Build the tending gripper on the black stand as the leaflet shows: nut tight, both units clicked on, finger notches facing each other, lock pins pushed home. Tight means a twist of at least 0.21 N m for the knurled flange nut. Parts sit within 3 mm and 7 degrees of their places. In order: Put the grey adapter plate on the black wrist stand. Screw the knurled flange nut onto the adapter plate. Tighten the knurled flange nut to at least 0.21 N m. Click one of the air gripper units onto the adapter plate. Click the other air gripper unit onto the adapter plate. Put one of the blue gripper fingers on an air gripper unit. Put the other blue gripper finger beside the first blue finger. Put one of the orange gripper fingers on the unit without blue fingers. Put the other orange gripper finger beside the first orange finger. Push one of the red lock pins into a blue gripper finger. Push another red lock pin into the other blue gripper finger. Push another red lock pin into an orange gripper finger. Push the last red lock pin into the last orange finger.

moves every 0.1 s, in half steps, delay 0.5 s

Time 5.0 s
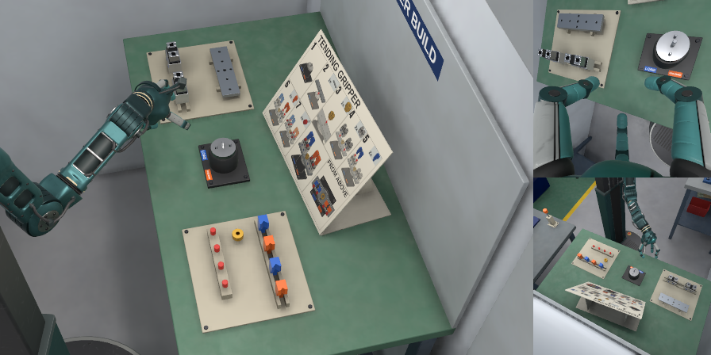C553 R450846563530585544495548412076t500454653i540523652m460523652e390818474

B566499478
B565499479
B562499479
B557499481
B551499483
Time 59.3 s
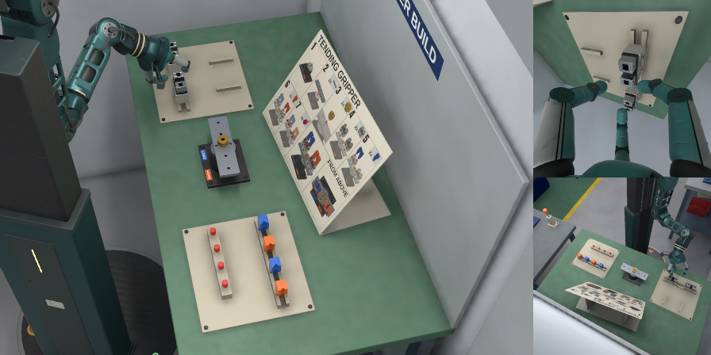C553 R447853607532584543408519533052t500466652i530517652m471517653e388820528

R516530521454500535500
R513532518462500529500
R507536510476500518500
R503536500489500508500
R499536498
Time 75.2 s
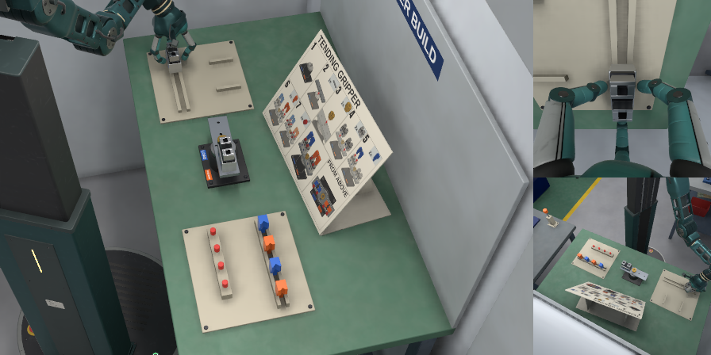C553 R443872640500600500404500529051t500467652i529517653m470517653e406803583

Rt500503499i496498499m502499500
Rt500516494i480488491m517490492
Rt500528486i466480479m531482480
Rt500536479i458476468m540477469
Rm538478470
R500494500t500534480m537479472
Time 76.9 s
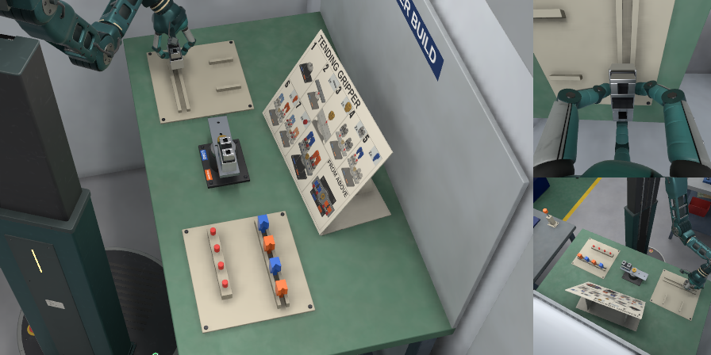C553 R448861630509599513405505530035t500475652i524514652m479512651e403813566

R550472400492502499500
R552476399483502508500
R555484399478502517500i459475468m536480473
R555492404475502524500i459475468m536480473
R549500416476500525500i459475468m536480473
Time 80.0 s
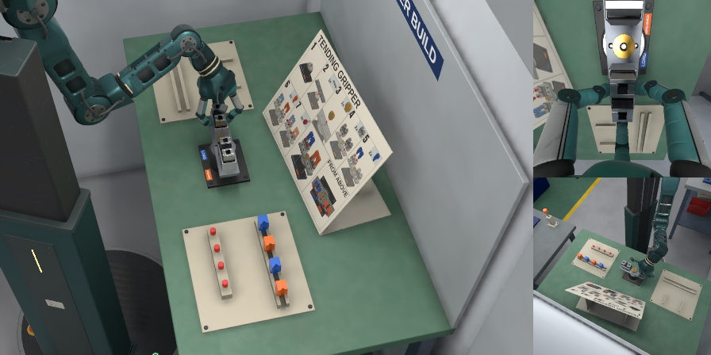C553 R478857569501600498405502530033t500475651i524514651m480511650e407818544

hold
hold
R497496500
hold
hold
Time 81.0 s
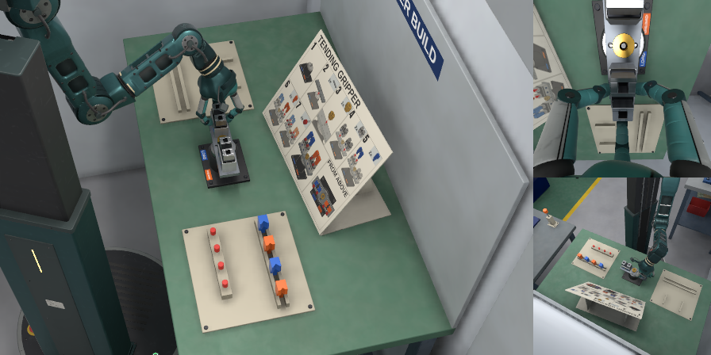C553 R478857569500600498405501530033t500475652i524514652m481511650e407818544

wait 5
R500500500t500520491i474485486m521488488
Rt500502499i497498499m502499499
Rt500499500i501500500m499500500
Rt500499500m499500500
Rt500499500i501500500m499500500
Rt500498500i501501500m499501500
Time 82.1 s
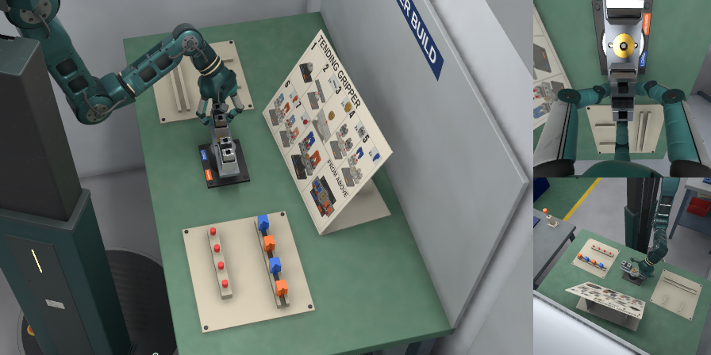C553 R478857569500600498405501530034t500475652i524514652m481511650e407818544

R499500498t500495500i504502500m494503501
Rt500494500i504502499m493504501
Rt500496500m494503501
Ri501501500
R500496500m498501501
R500490500
R500480500
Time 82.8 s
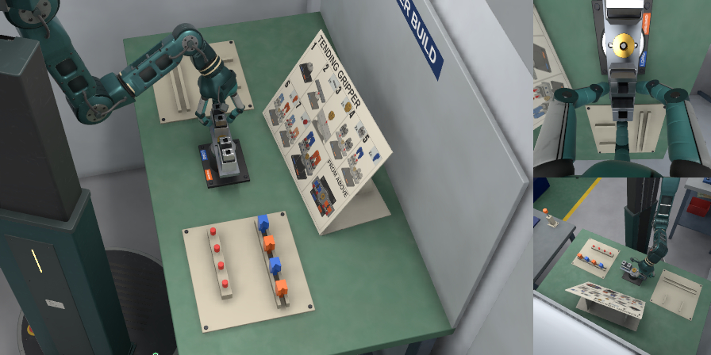C553 R478857569500600498405501531045t500468652i528516653m475514651e407818544

R500470500
R497462500502500493500
R492456499507500482500
R484458495513500470500
R478466491518500454500
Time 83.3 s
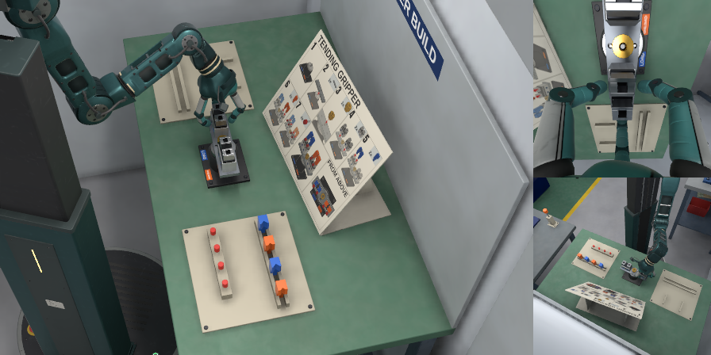C553 R478855569500600498405500531052t500466652i530517652m471517652e407818544

R476474491522500443500
R478480491525500444500
R484486492523498450500
R492494496516498465500
R497498500508498481500
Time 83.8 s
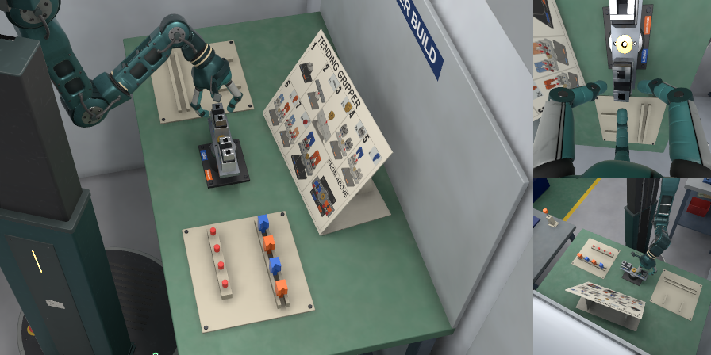C553 R477845568517598505406515531052t500466652i530517652m470517652e396820538

R501500502504500492500
hold
R500502500
hold
hold
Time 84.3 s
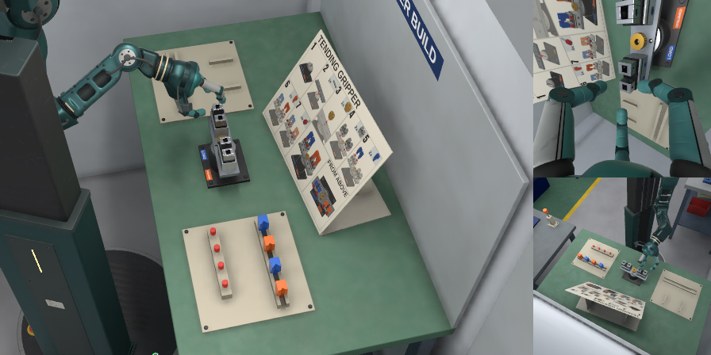C553 R473840567556580521419547536052t500466652i530517652m470517652e375818523

hold
B495500500
B485500501
B473500503
B463500505
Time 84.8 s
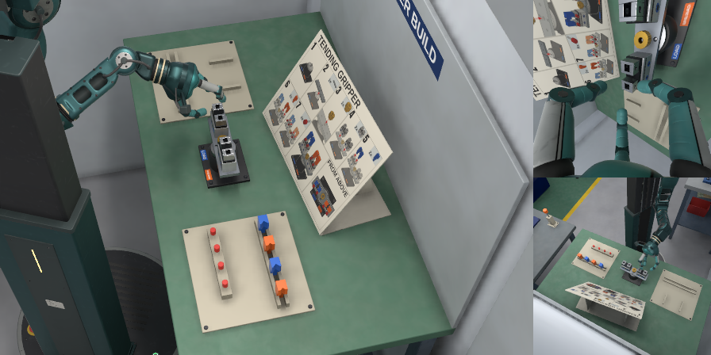C553 R474840567558579522420548537052t500466652i530517652m470517652e374817522

B454500506
B446500506
B440500506
B437499507
B435499507
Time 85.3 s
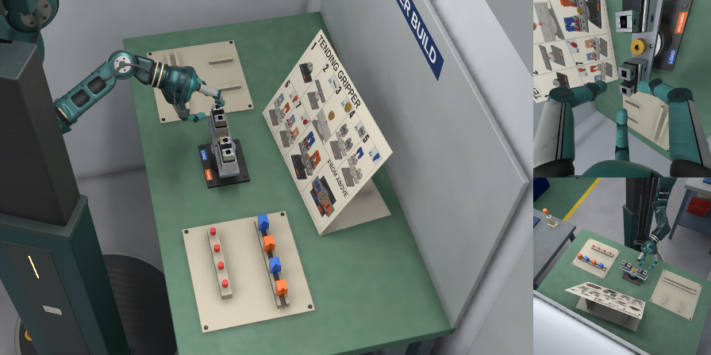C553 R471840558557579522420548536052t500466652i530517652m470517652e372817512

B437500505
B439500505
B443499506
B450499505
B459500503
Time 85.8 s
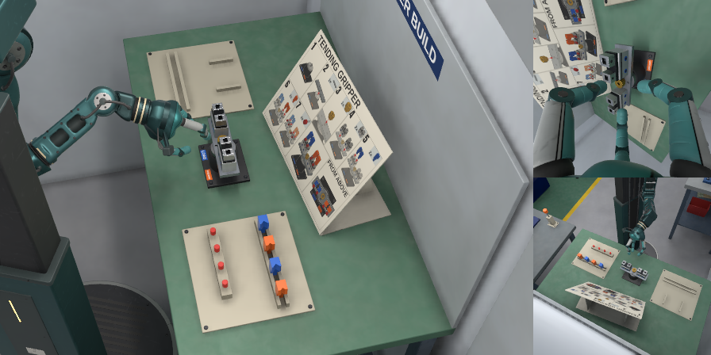C553 R464840530557579524419548534052t500466652i530517652m470517652e365817479

B469500501
B479500502
B490500501
B498500496
B501500485
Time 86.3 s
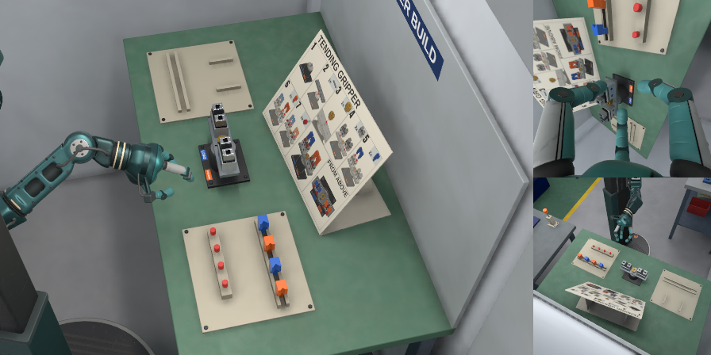C553 R457840501557579525419548533052t500466652i530517652m470517652e360817450

B502500472
R500500497 B502500461
B502500451
B503500441
R502500499 B503500434
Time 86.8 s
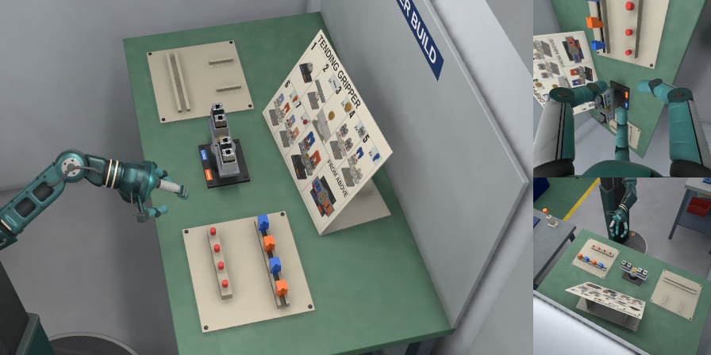C553 R456840493557579525419548533052t500466652i530517652m470517652e359817445

B503500429
B503500426
B503500424
B503500424
B503500425
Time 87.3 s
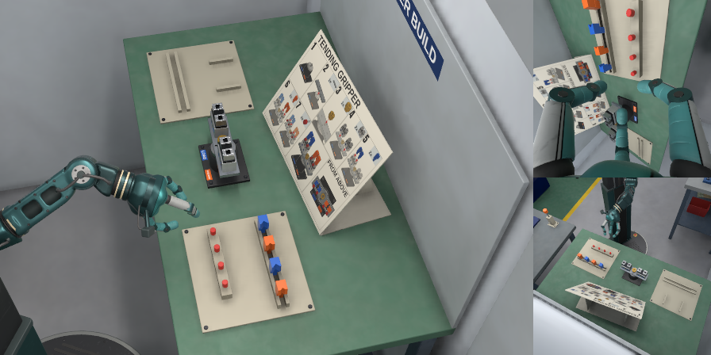C553 R465840478560579514426548547052t500466652i530517652m470517652e360817449

B503500430
B503500436
B503500445
B502500454
B501500465
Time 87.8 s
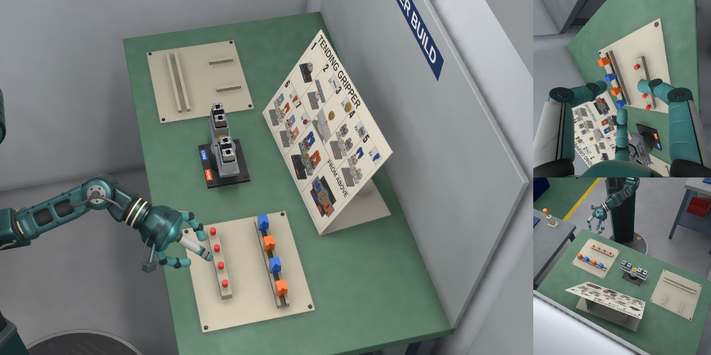C553 R473840452562579497442548566052t500466652i530517652m470517652e364817453

R498500501 B501500476
B501500487
R500500503
hold
hold
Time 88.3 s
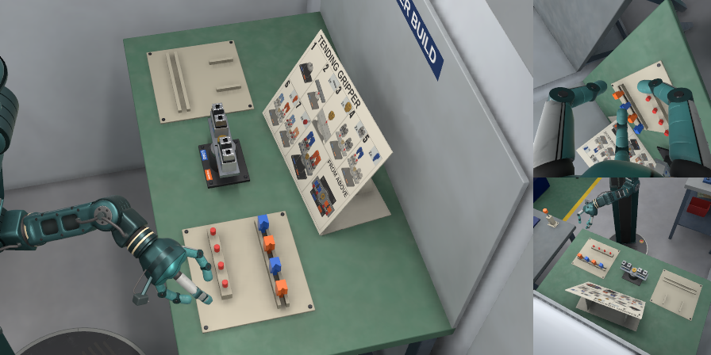C553 R474840431559579484458548577052t500466652i530517652m470517652e368817455

hold
R501500502
R510504510504500499500t500504500i496498500m504498500
R521508522508502497500
R537514540515504496500t500504500i496498500m504498500
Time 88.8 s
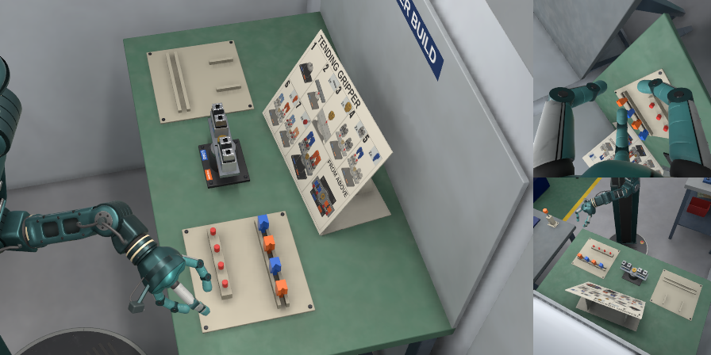C553 R474840428559579481461548578052t500466652i530517652m470517652e368817455

R553522558521506494500t500504500i496498500m504498500
R569528573526510495500t500503499i495497498m505497498
R578532584530510497500t500513496i483490493m516490493
R580534587530512503500t500502499i497498499m503498499
R577534587529514508500t500508497i490494496m510494496
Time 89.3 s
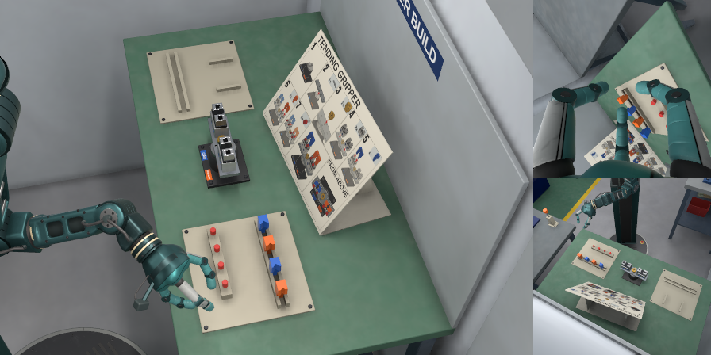C553 R478842433560579486463544582044t500470652i527515652m474515652e373818454

R569530579526512511500t500495503i508504504m492505504
R558526567520510513500t500495503
R540518547514508512500
R526510528509504508500
R511504512505502504500
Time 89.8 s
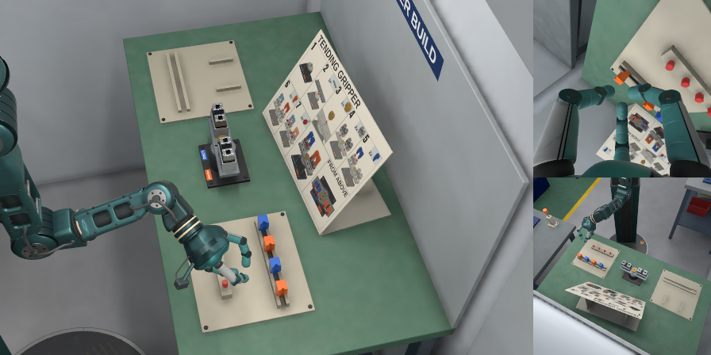C553 R499851456560580499473520594022t500478650i516509649m484509649e397820456

R502500503
hold
hold
R504504499498500511500
R510512500498500527500
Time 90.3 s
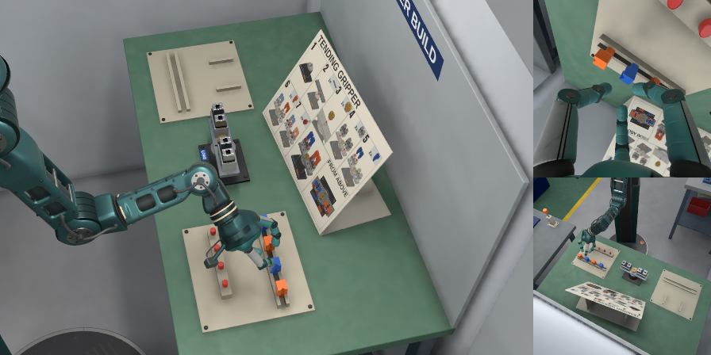C553 R509855467553585506479507597037t500473653i523513652m477513652e412816462

R520520503495500544500
R525526504492498556500
R524528502494498555500
R518530501495500546500
R508532501496500531500
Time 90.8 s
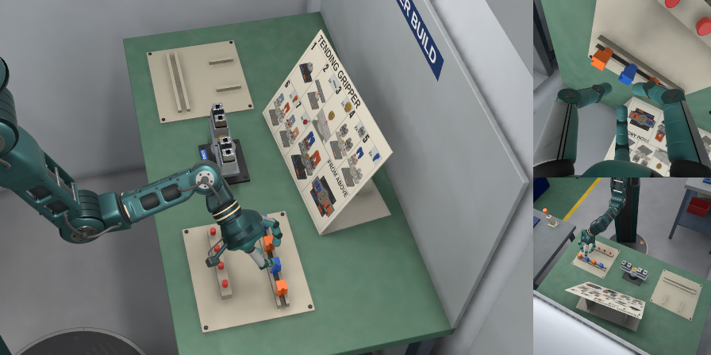C553 R510857467545589505478506597037t500473653i523513652m477513652e417815463

R503532500499500516500
R500528500499500506500
R500518500
R498512501500500500500
hold
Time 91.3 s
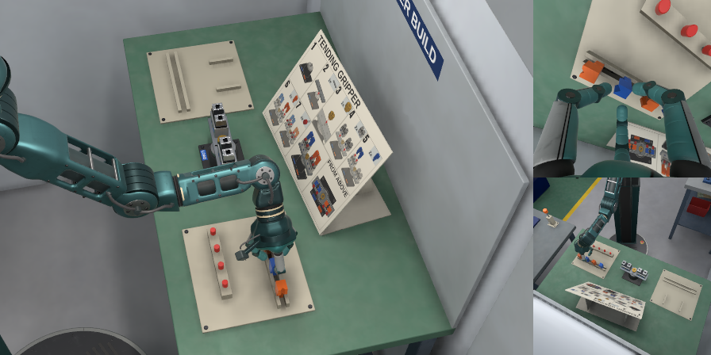C553 R514865468503600500476500597037t500473653i523513652m477513652e445798469

hold
hold
Rt500502500i499499500m501499500
Rt500506500i496497500m504498500
hold
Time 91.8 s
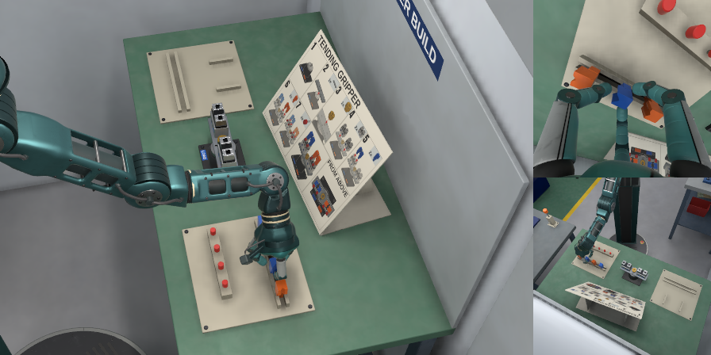C553 R514870468500600500476500597037t500473653i523513652m477513652e448795469

Rt500506500i495497500m504497500
Rt500506500i495497500m504497500
Rt500506500i495497500m505497500
Rt500506500i499500500m500500499
Rt500506499m500500499
Rt500503498i493496497m507496497
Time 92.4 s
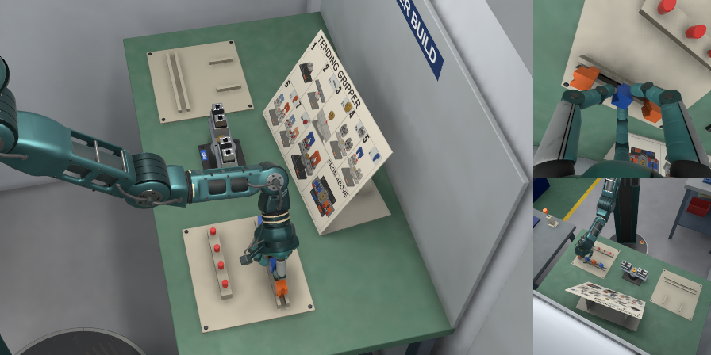C553 R514870468500600500476500597027t500480653i519511653m480511653e448795469

Rt500506496i486492493m514492494
Rt500509495i481490490m518490491
R500496500i482490490
R500490500i482491490m517491491
R500480500t500506496i484492491m516492492
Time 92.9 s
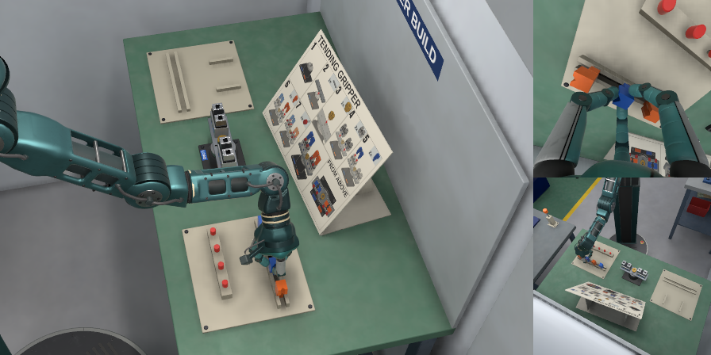C553 R514870468500600500476500597019t500487652i517510653m482511652e448795469

R500466500t500505497i485493492m515493493
R502456503502506499500t500503498i487494494m513494494
R506454508504514495500i487494494m513494495
R512464519507526490500i486494493m513494494
R516478528511542484500i486494493m514494494
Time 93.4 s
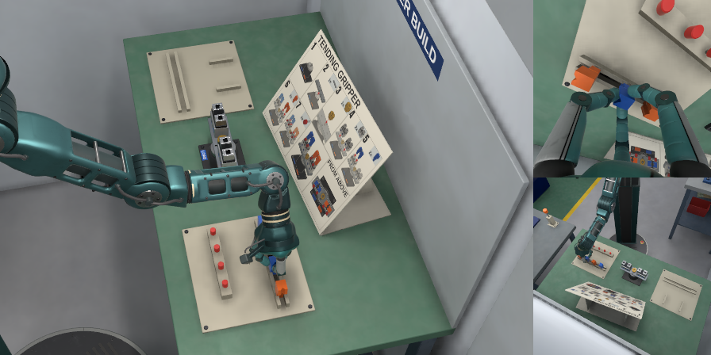C553 R514868468500600500476500597016t500489651i516509653m483510652e447795469

R523492540516556481500i486494494m514494494
R526502551520566480500i486495493m514495494
R523502558524572482500i485494493m514495494
R522498563528574484500t500505498i483494492m516494493
R517492570530574487500t500506498i482493491m518493492
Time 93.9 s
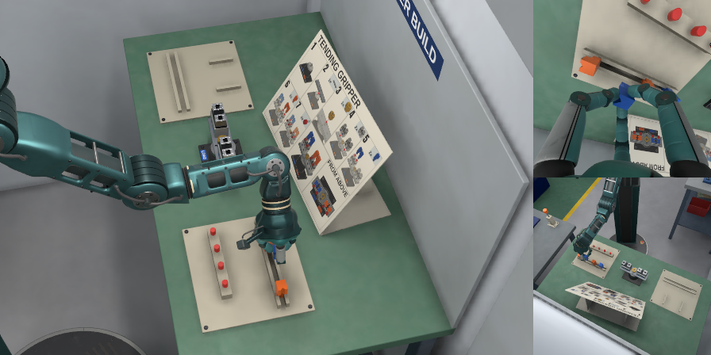C553 R516858472508600505496496600017t500488651i516509653m483510652e447795470

R510486577531572492500t500507497i481492490m519493491
R503480585532572496500i481493490m519493491
R497472592533574500500i481493490m518493491
R486466598533572508500i481493490m518494491
R478462604531572512500i481493491m518494492
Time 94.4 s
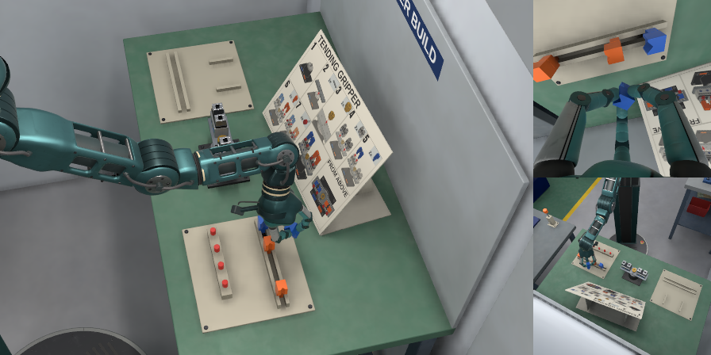C553 R523858489531594514556470577017t500488651i516509653m483510652e453788475

R469456606528572517500i481494490m518494491
R461454604526572521500t500506497i481494490m518494491
R451454602522572523500i481494490m518494491
R441454599521572524500i481494490m518494491
R431458591516574525500i481494490m518494491
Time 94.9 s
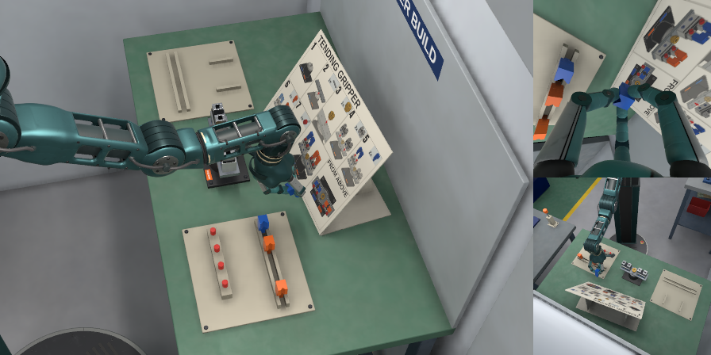C553 R521850515540591515590459513016t500489651i516509653m483510652e454782483

R424464582512574529500i481494490m519494491
R418470574507574530500i481494490m519494491
R416474565504572529500t500505497i481494490m519494491
R418484554503566528500i481494490m519494491
R430494543500558523500i481494490m519494491
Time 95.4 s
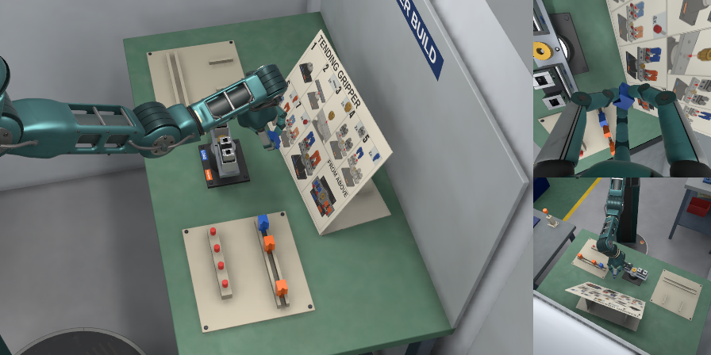C553 R507838542528596509581482444016t500489651i516509652m483510652e449782492

R447506530498542517500t500505498i481494490m519495491
R468514517500526510500i480494490m519495491
R483518508501512504500t500502499i483496492m516496493
R496514501t500501500i485496494m515497494
R500508500500500500500i485496494m515497494
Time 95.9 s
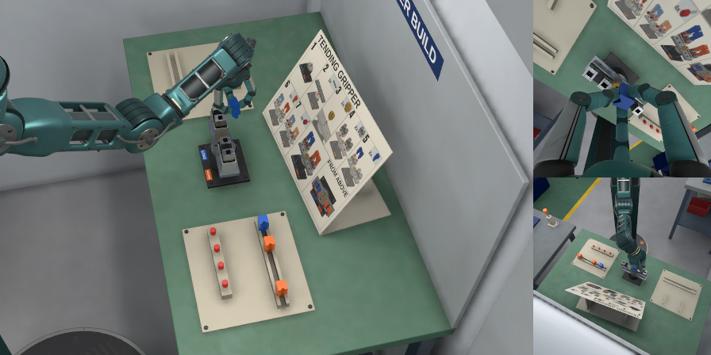C553 R484832559505600501533499406016t500488651i516509652m483510652e439788499

Ri485496493m515497493
Ri483495492m516496493
Ri483495492m516496493
Ri484496492m516496493
R502500499497500500500i484496492m515496493
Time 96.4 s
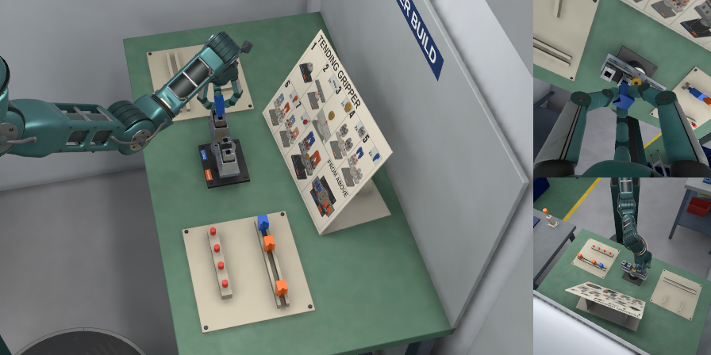C553 R480836562500600500521500402017t500488652i516509653m483510653e436790499

R500502500493498500500i484496493m515497493
R498504501493496500500i484496493m515496493
R500506503494498499500i484496493m516496493
R500508500i484496493m516496493
R502508499i484496493m516496493
R502510499i484496493m516496493
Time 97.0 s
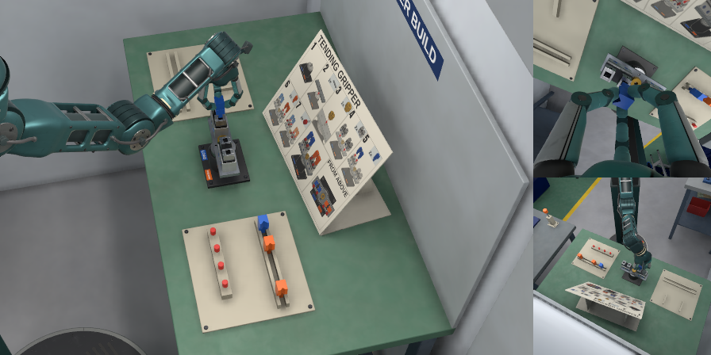C553 R480836562500600499521499402017t500488652i516509652m483510652e436789500

R502510499i484496492m516496493
R499512498i484496492m516496493
R499512498i484496492m516496493
R500510500i485496493m515496493
R500506500i484496493m515496493
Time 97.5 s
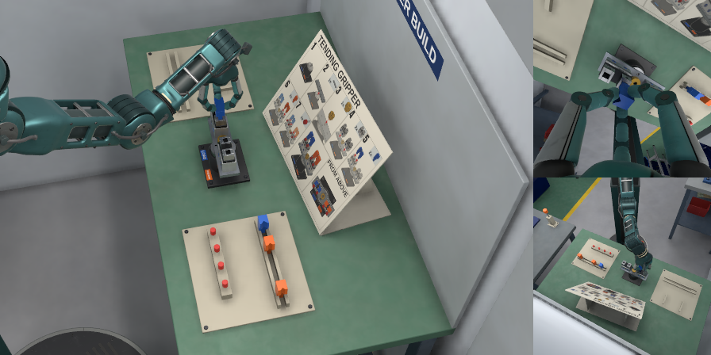C553 R480838562501600495523495403017t500488652i516509653m483510652e437788501

R500502500500498500500i484496493m516496493
Ri484496493m516496493
Ri484496493m515497494
Ri484496493m515497494
Ri486496494m513496494
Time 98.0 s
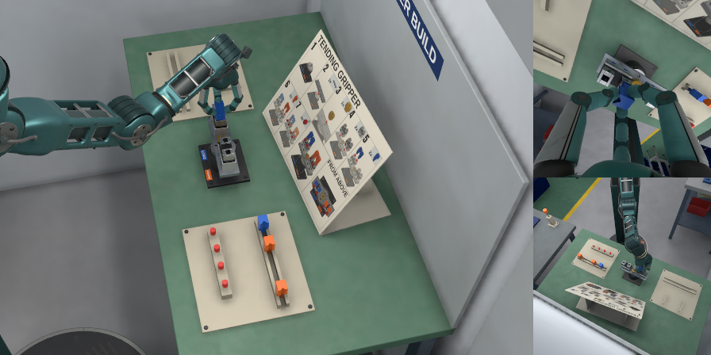C553 R480841562501600495523495403017t500488652i516509652m483510652e436788501

Rt500501500i493498498m506499498
Rt500499500i501500500m499500500
hold
Rt500498500i501501500m499501500
Rt500497500i501501500m499501500
Rt500496500i503502500m497502500
Rt500489500i508504499m493504499
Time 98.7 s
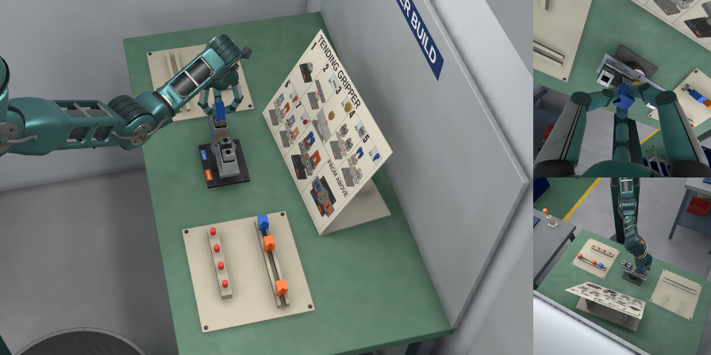C553 R480841562501600495523495403020t500487652i517510653m482511653e437788501

Rt500490501i506503500m494503500
Ri502501500m498501500
Rt500497500
R500498500
R500496500
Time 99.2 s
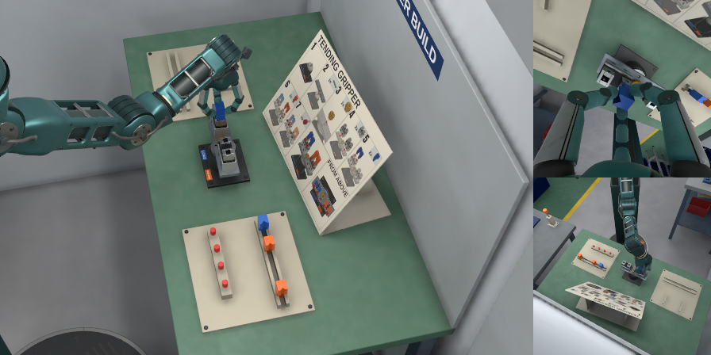C553 R480841562501600495523495403029t500481652i521512653m478513652e437788501

R500488497
R502476496503500498500
R506468485510500490500
R508464471518500481500
R513468450528500471500
